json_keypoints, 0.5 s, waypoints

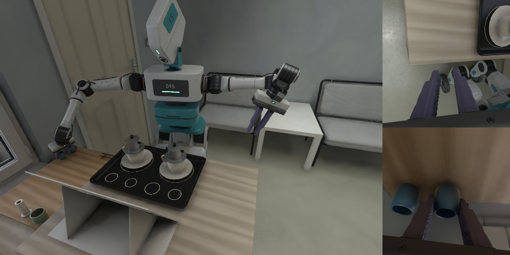R 333 -698 693, -21 -55 -81, 94 -35 0, 41. L 401 427 1004, 0 -34 -94, 0 -94 34, 24. Base. Camera 1139 301 1438, -85 -16 -50, -17 98 -3
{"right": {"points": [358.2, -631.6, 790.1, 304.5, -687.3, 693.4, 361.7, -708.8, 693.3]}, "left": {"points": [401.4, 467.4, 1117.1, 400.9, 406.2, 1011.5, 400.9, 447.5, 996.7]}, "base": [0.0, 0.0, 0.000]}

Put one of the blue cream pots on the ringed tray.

{"right": {"points": [374.6, -564.9, 854.7, 345.0, -634.0, 757.7, 396.1, -636.8, 757.6]}, "left": {"points": [401.1, 467.5, 1117.0, 400.7, 406.2, 1011.5, 400.7, 447.5, 996.7]}, "base": [-0.1, 0.0, 0.000]}
